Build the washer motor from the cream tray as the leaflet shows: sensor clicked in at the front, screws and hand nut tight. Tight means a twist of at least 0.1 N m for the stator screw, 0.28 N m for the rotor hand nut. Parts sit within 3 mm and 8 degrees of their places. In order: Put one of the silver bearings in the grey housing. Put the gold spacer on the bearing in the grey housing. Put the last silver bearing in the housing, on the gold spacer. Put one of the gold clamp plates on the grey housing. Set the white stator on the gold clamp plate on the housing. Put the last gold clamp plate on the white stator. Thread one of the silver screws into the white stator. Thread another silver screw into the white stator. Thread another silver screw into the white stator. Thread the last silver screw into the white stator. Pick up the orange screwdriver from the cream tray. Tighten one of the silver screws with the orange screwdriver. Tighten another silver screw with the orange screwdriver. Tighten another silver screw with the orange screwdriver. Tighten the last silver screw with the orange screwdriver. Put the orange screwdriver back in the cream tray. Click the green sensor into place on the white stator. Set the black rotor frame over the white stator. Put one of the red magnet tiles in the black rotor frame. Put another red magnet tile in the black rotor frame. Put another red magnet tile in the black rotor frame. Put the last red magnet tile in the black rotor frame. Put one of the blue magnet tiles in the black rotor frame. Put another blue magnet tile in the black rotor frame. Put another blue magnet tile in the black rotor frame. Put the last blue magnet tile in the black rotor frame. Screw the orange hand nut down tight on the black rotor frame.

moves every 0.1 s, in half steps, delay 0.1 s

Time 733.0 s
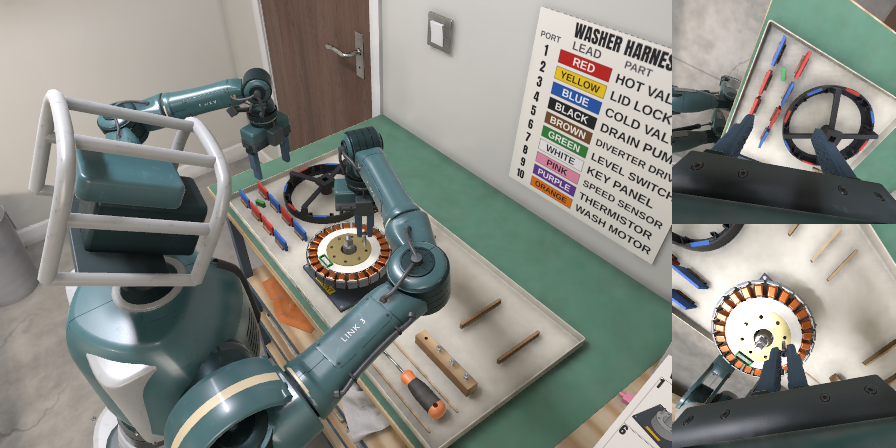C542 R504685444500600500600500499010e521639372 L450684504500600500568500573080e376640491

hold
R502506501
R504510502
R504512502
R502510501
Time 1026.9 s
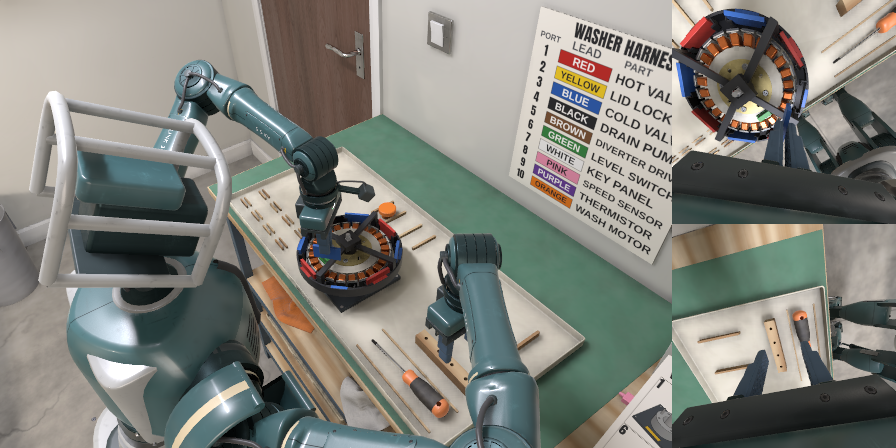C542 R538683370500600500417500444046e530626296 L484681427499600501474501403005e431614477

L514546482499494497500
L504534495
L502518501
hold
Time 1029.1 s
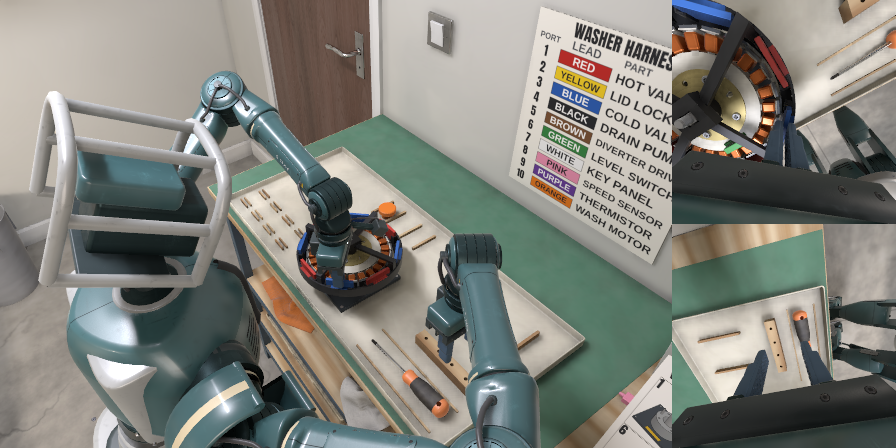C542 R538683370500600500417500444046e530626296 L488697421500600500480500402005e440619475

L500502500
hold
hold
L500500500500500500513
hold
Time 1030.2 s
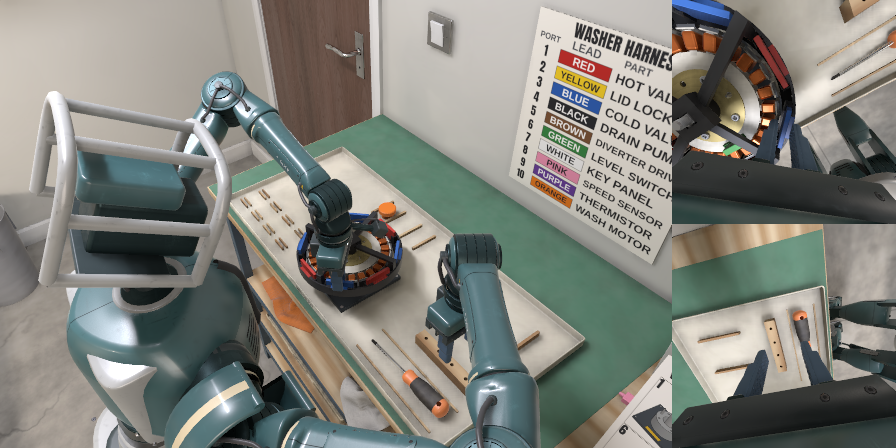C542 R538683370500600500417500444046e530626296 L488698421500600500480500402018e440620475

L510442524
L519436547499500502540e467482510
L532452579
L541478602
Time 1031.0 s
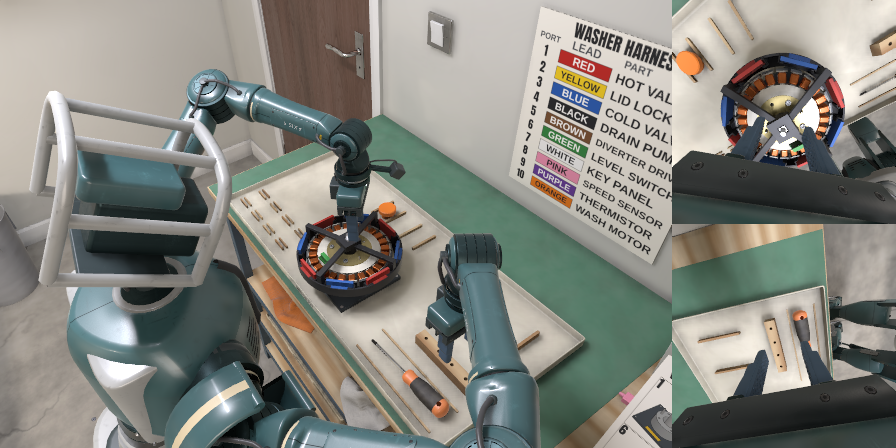C542 R538683370500600500417500444046e530626296 L500684449500600499480499402057e432621481

L547504615
L547506615e526520496
L548516612
L545534604
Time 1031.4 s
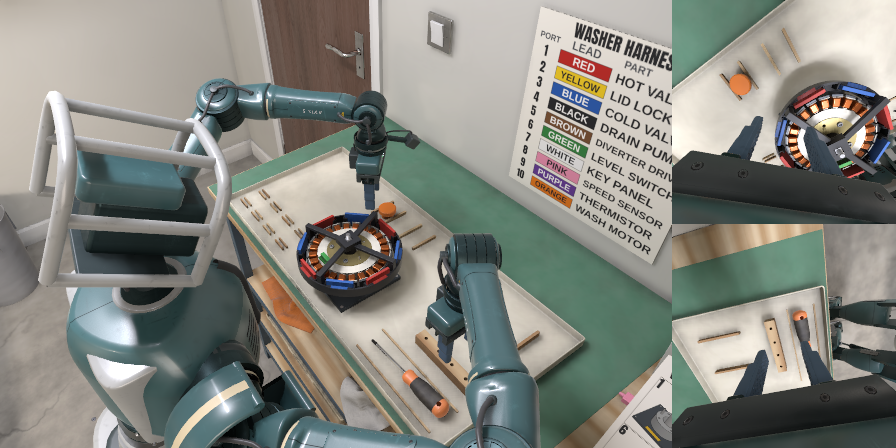C542 R538683370500600500417500444046e530626296 L510685474500600499480499402058e435627482

L536562585
L526580561
L516582533
L509572515
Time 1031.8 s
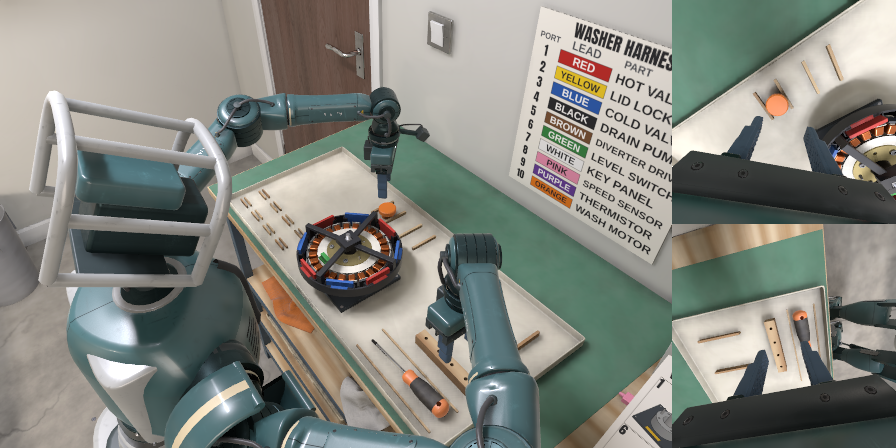C542 R538683370500600500417500444046e530626296 L517696492499600499480499402058e443636480

L505554504
L502536501
L501516498
hold
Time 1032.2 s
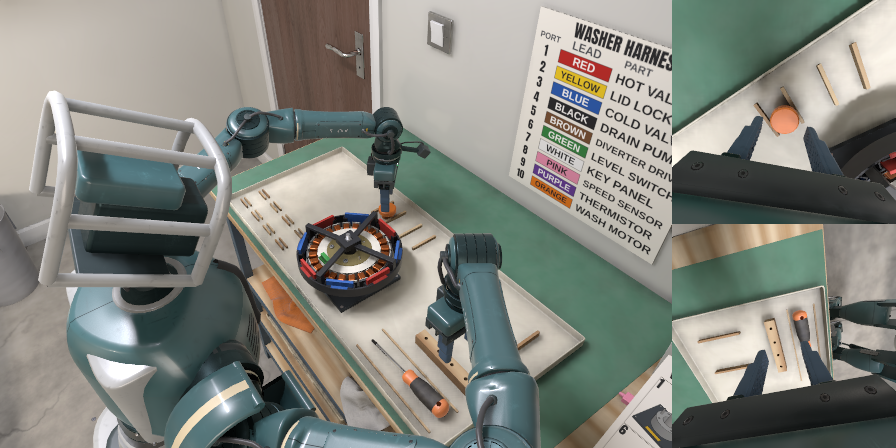C542 R538683370500600500417500444046e530626296 L518708494500600500479500402058e445643480

hold
hold
L503514499
L505528498
L503534497
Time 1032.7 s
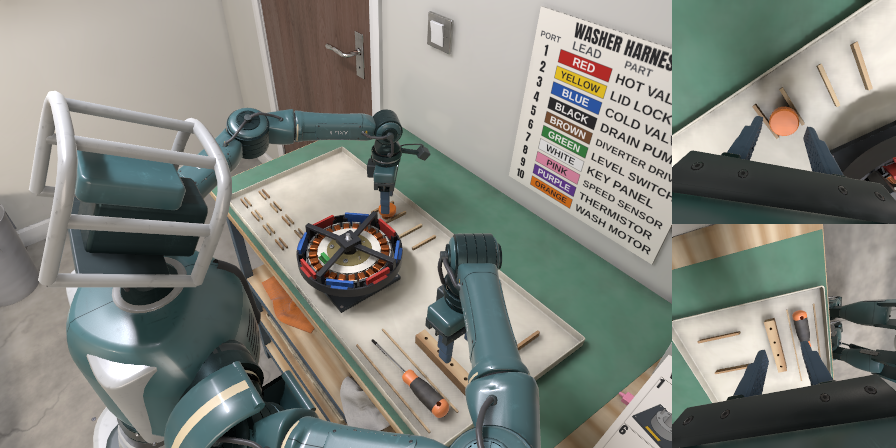C542 R538683370500600500417500444046e530626296 L518709494500600500480500402058e445643481

L503526499
L500516500
hold
hold
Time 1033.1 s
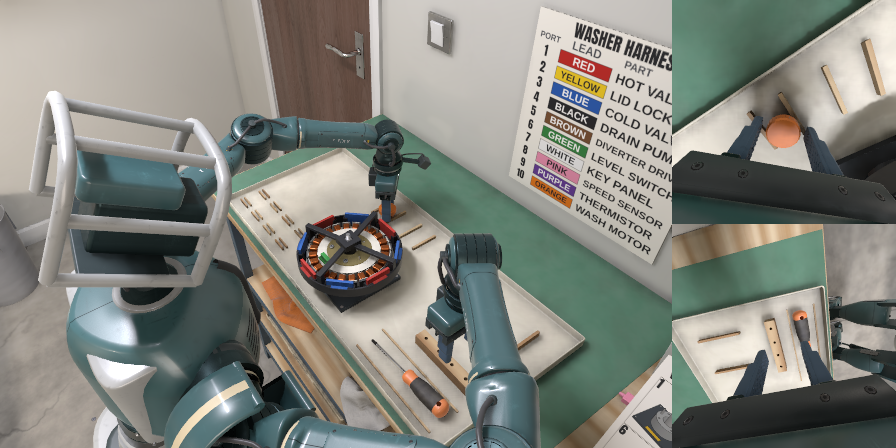C542 R538683370500600500417500444046e530626296 L519715494500600500479500402058e446646480

L500498500500498500460
L500498500500498500460
L500500500500500500460
L500500500500500500460
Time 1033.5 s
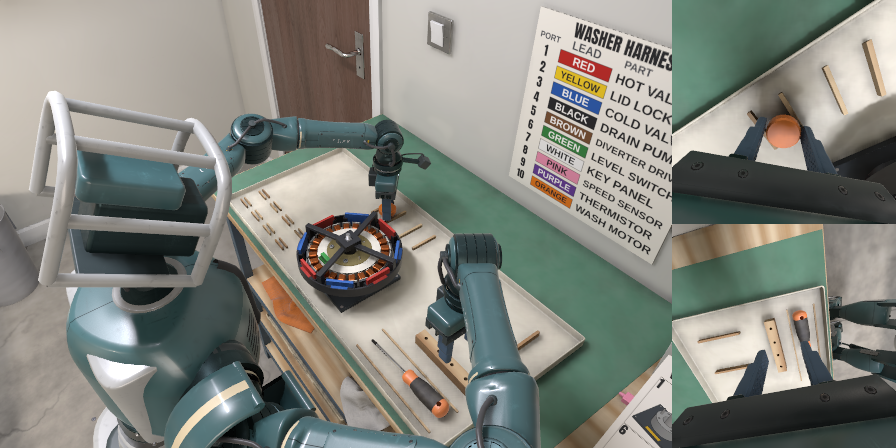C542 R538683370500600500417500444046e530626296 L519715494500600500480500402044e446646480

L500500500500500500490
L500500500500500500490
L500500500500500500490
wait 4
L500484500
L500464500
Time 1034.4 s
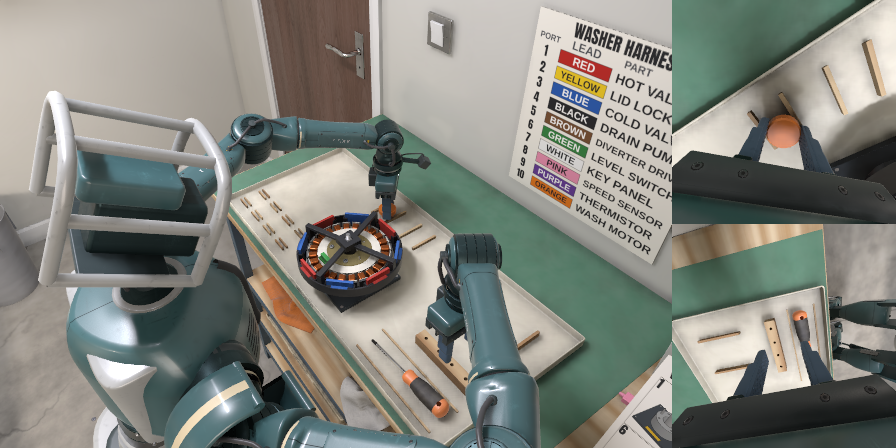C542 R538683370500600500417500444046e530626296 L519715494500600500480500402042e446646480

L499434497500498500500
L498414495500494500500
L495396487500482500500e490444493
L488390477499468502500e482436490
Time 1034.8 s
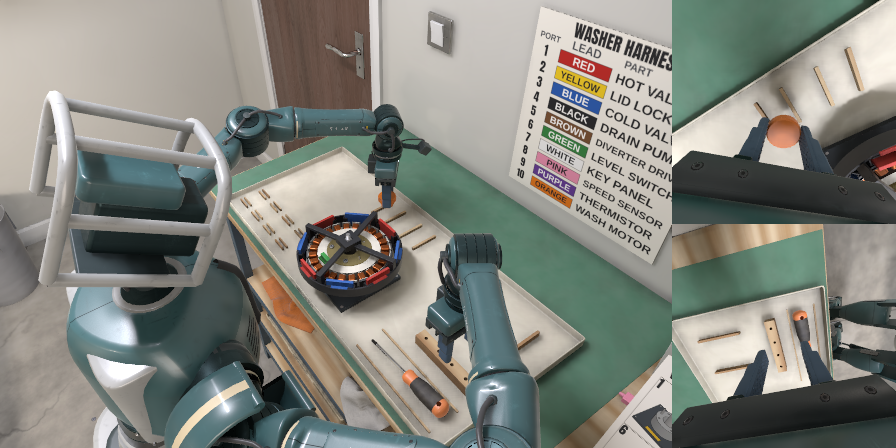C542 R538683370500600500417500444046e530626296 L519702493500600500482500402042e445640480

L478400460499444502500
L470420444500420500500
L466452436500406500500
L465480433497402501500
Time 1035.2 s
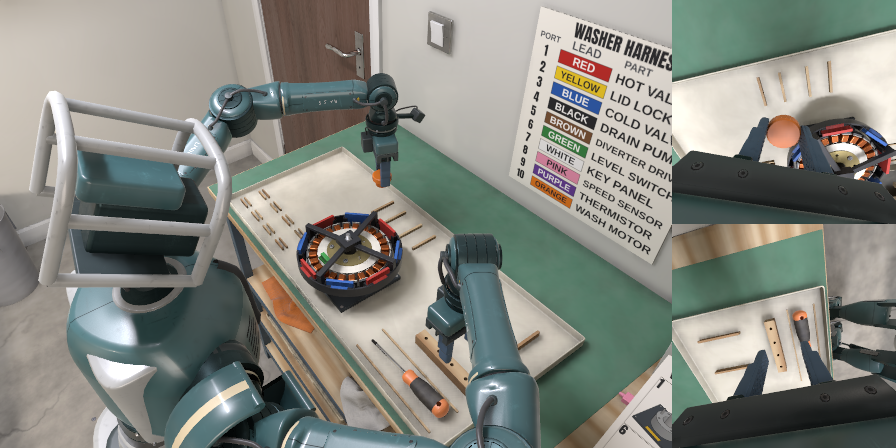C542 R538683370500600500417500444046e530626296 L514682485500600500522500402042e439627479

L464496432499400502500e466462499
L464498432499400502500e470460494
L464498431499400502500e473462491
L464500431499400502500e477464488
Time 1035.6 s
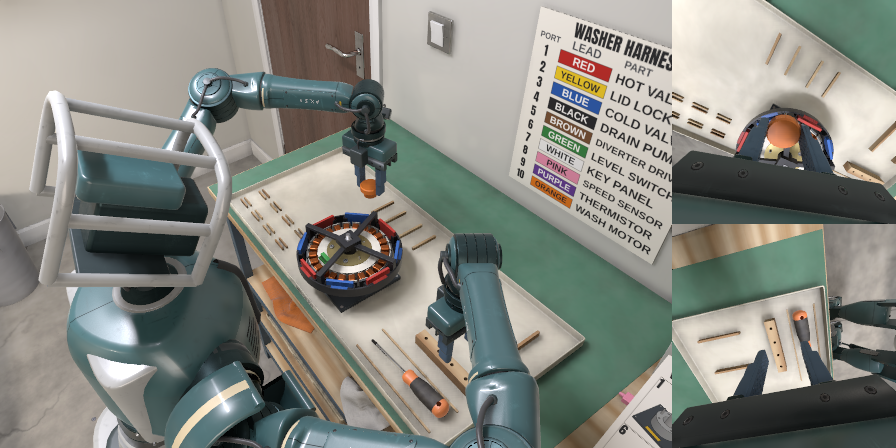C542 R538683370500600500417500444046e530626296 L507679471500600500581500441042e432619479

L464500432500400500500e478462484
L465498433500404500500e483460480
L469498441499414502500e486462477
L474500450497424501500
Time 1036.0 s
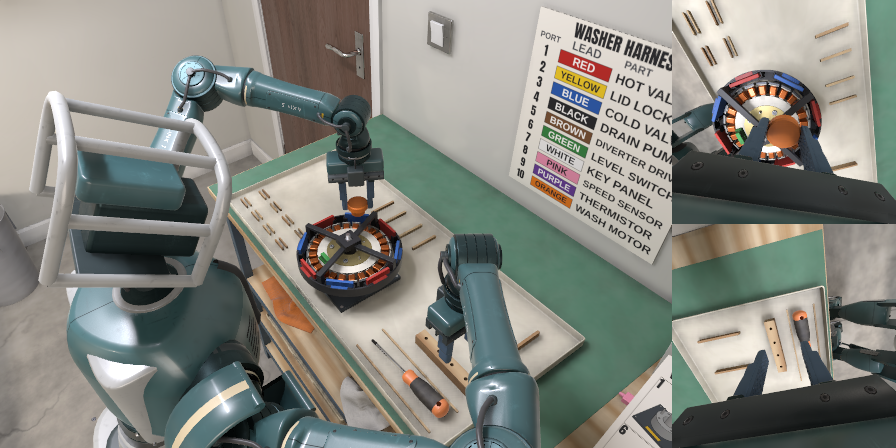C542 R538683370500600500417500444046e530626296 L499679457500600501600500509042e427610476

L480504459498438499500
L485508468500454500500
L491516481500472500500
L495520491500488500500
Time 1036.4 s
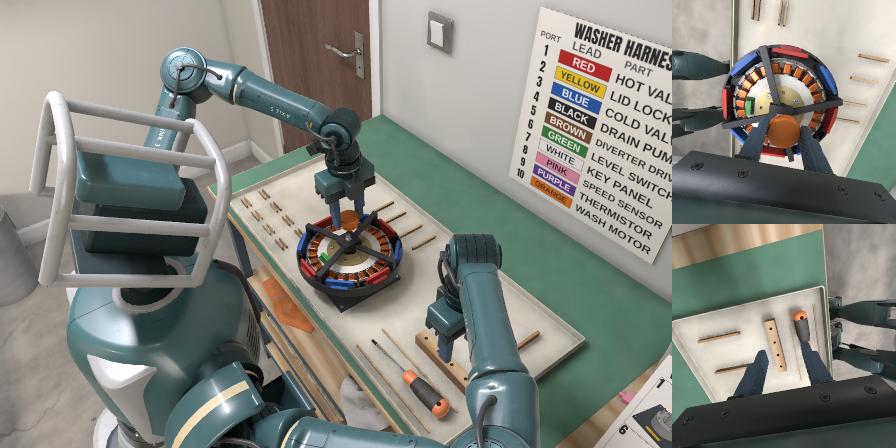C542 R538683370500600500417500444046e530626296 L494680448500600500585500553042e426605472

L498514499
hold
L500500500
L500500500
hold
L502502501
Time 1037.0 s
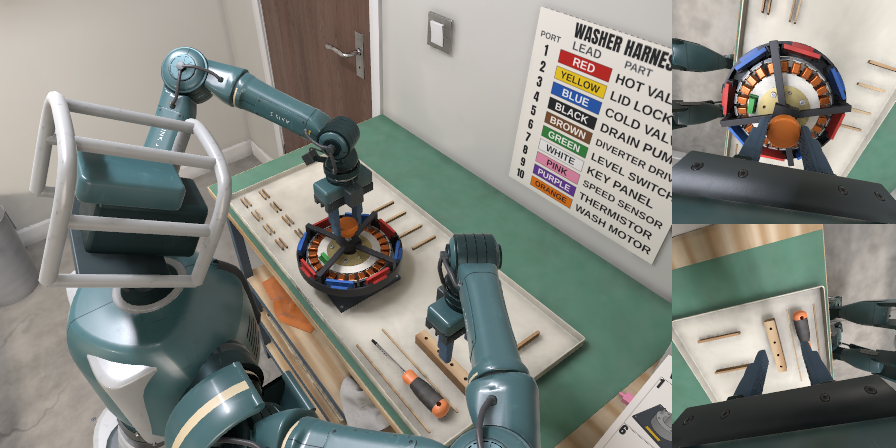C542 R538683370500600500417500444046e530626296 L493683446500600500582500557042e426605472

L503504499499500502500
L503506499
L502506501
L500506500
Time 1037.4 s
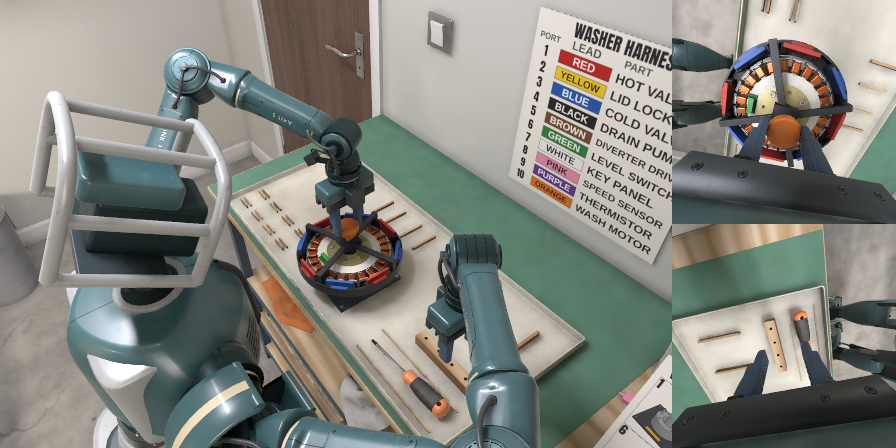C542 R538683370500600500417500444046e530626296 L494684446499600500582501557042e427605472

L500506500
L500506500
L500506500
L500508500
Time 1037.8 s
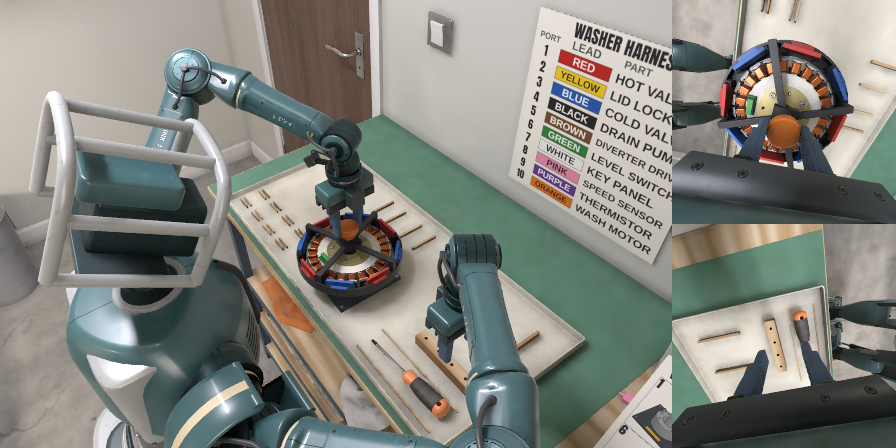C542 R538683370500600500417500444046e530626296 L494685447499600500582501557042e427606472

L503508499
L503506499
L503500499
hold
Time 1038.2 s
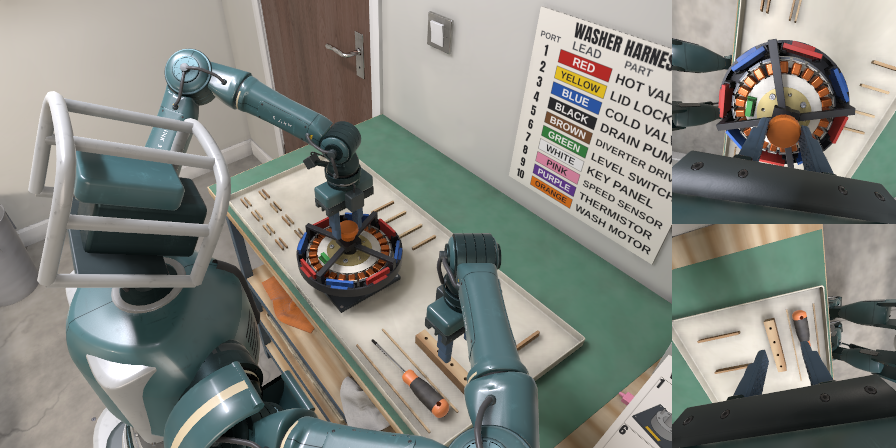C542 R538683370500600500417500444046e530626296 L493686447499600500582501557042e428606472

hold
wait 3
L503500499500546500500
L504500500501592498500
L504500500501614498500
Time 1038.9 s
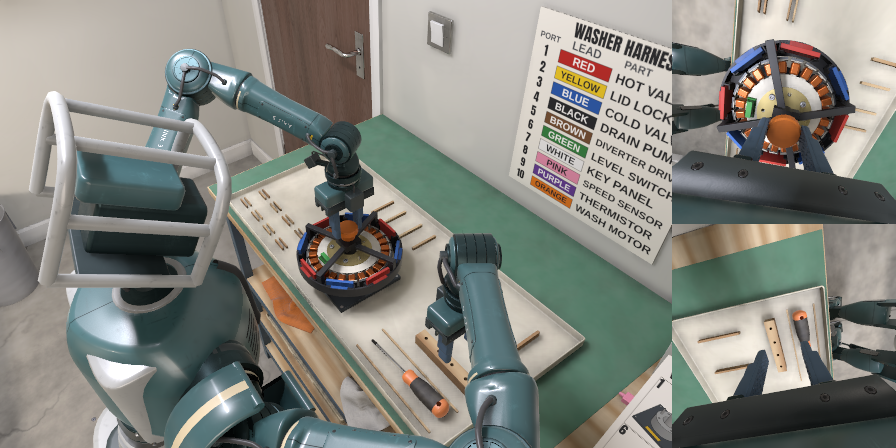C542 R538683370500600500417500444046e530626296 L493686447499600500588501547042e428607473

L503500497500616500500
L503500497500616500500
L503500497499616497500e499524517
L501500498499616497500
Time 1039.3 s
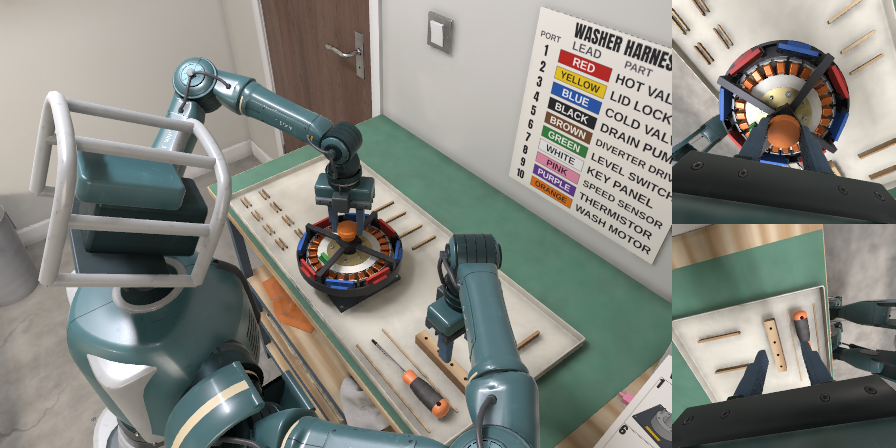C542 R538683370500600500417500444046e530626296 L494686447499600501594501467042e428614478

L501500498501616498500
L501500498500616500500
L501502498498616499500
L499502497499616497500e500520511
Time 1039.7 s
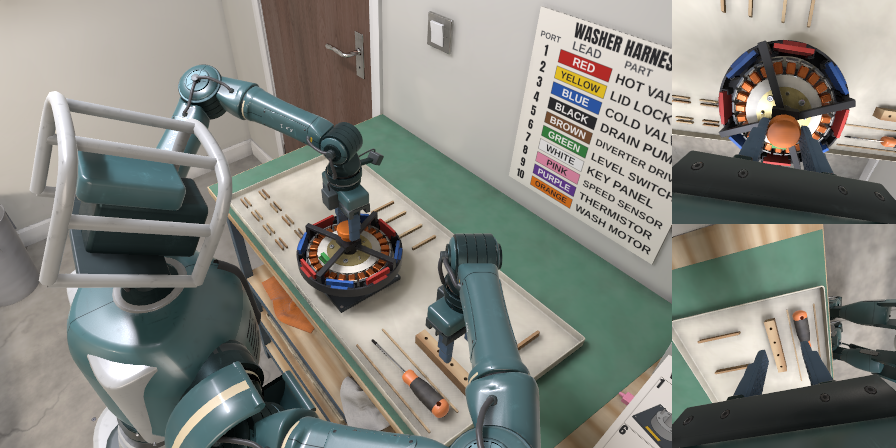C542 R538683370500600500417500444046e530626296 L494686446500600501537501407042e429619481

L498502499501614498500
L498502499500614500500
L498502499500614500500
L497502501500614500500e498520510
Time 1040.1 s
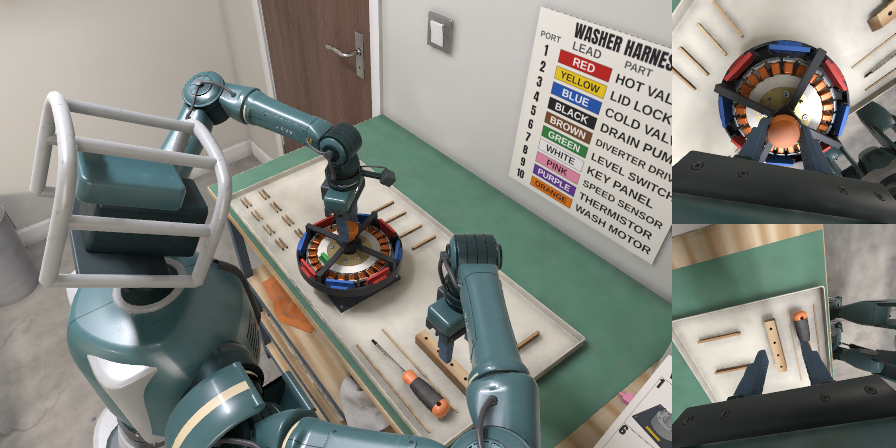C542 R538683370500600500417500444046e530626296 L494686446501600500455501411042e429624483

L497502501500614500500
L497502501500616500500
L497502501500616500500e499518508
L498502504500614500500
